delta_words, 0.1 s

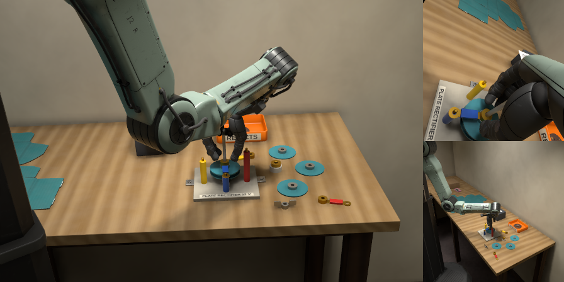R 8 594 1052, 0 100 0, -92 0 39, 28, tips 19 33 149, 31 79 150, 8 81 150, -13 48 78. Base. Camera 1528, -2 47 88, 100 5 0

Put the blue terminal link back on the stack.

R up 34 cw 7 close 1t500500500i500500500m500499500r500500501 B500500500
